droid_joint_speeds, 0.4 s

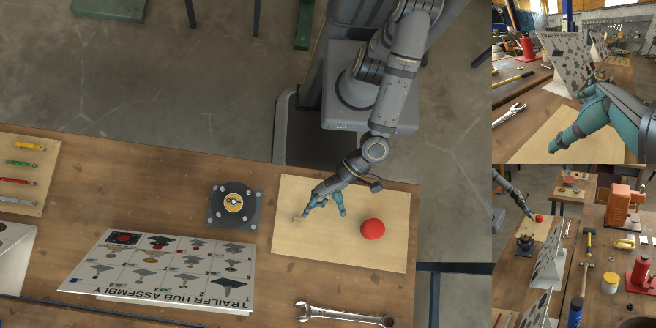R joints 13 -8 6 136 94 -27 -15, 473 -121 133, 70 7 -71, 12 -99 1, 61, tips 13 -11 103, 13 89 104, 6 37 63. Torso joints 503. Base. Camera 606 -317 1172, -23 -1 -97, -8 100 1

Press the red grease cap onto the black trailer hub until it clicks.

[-0.30, 0.21, 0.30, -0.01, 0.04, -0.16, 0.06, 0.24, 0.000, 0.000, 0.000, 0.000, 0.000, 0.000, 0.000, 0.000, 0.000, 0.000, 0.000, 0.000, 0.000]
